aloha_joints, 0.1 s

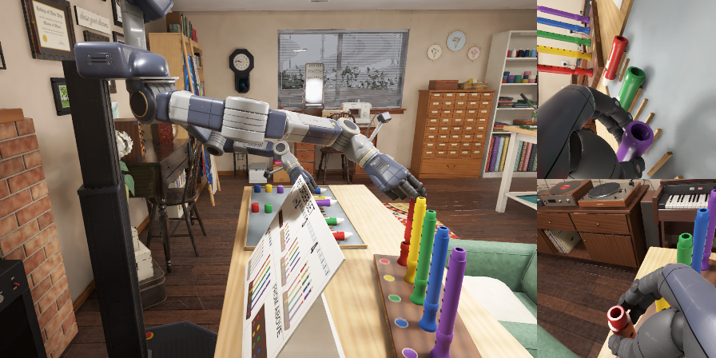R joints 47 84 -100 61 33 -65 149, 694 -485 224, 72 -8 -68, -16 -99 -5, 17, tips 16 30 125, 24 61 125, 5 62 124, -10 43 56, -22 42 51. L joints 14 49 -65 56 84 -45 -100, 602 -47 56, 54 -20 -82, 26 96 -7, 22, tips 16 -28 124, 24 -66 125, 6 -65 125, -10 -40 60, -21 -40 54. Torso joints 677. Base. Camera 128 -1125 496, 26 92 -29, 96 -27 -1
[0.251, 0.860, -1.137, 0.971, 1.461, -0.783, -1.751, 0.23, 0.016, -0.028, 0.124, 0.024, -0.066, 0.125, 0.006, -0.065, 0.125, -0.010, -0.040, 0.060, -0.021, -0.040, 0.054, 0.828, 1.470, -1.738, 1.059, 0.582, -1.135, 2.605, 0.17, 0.016, 0.030, 0.125, 0.024, 0.061, 0.125, 0.005, 0.062, 0.124, -0.010, 0.043, 0.056, -0.022, 0.042, 0.051, 0.677, 0.000, 0.000, 0.000]

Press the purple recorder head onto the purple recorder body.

[0.268, 0.891, -1.137, 1.027, 1.432, -0.818, -1.676, 0.07, 0.016, -0.043, 0.120, 0.023, -0.059, 0.123, 0.006, -0.056, 0.122, -0.010, -0.041, 0.058, -0.021, -0.041, 0.053, 0.831, 1.461, -1.743, 1.064, 0.566, -1.129, 2.623, 0.02, 0.016, 0.052, 0.117, 0.022, 0.052, 0.122, 0.006, 0.048, 0.119, -0.010, 0.043, 0.055, -0.021, 0.042, 0.051, 0.677, 0.000, 0.000, 0.000]
